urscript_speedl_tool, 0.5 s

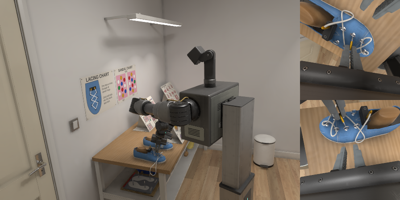R 27 775 1536, -45 79 -41, -86 -27 43, 17. L -6 768 1446, -24 97 7, 96 25 -16, 4. Base. Camera 852, -2 25 97, 100 7 0

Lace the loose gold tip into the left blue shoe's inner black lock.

speedl(in_tool([0.041, 0.000, 0.048, 0.02, -0.03, 0.01]), a=5) # right
rq_move(233) # right
speedl(in_tool([0.020, -0.009, 0.024, -0.04, 0.43, 0.43]), a=5) # left
rq_move(255) # left
set_base([0.000, 0.000, 0.000])
